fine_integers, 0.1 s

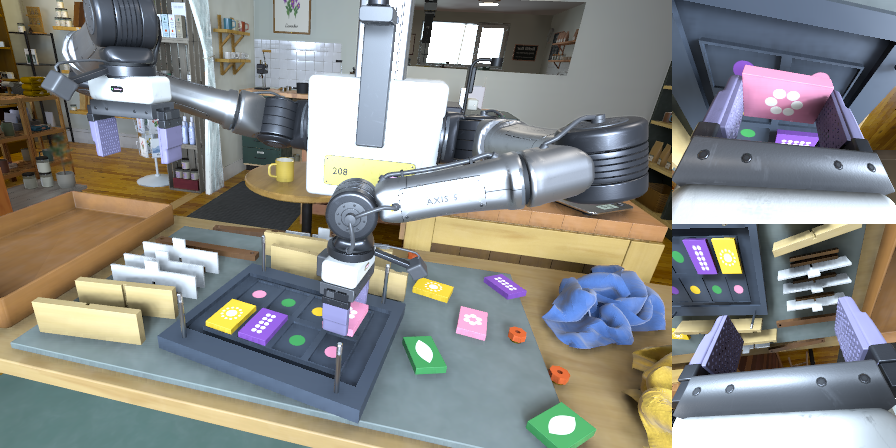R 460 -299 311, 0 0 -100, 0 -100 0, 94. L 449 26 85, 0 0 -100, 98 -19 0, 72. Base. Camera 967 102 454, -90 -17 -39, -21 98 6
45993,-29939,31136,31407,-13,-9,9400,44863,2586,8527,-24241,-19980,13,7222,0,0,0

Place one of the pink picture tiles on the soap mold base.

45981,-29943,31128,31413,-12,-6,9400,42385,-3244,8727,-24148,-20077,13,6330,1,-1,0
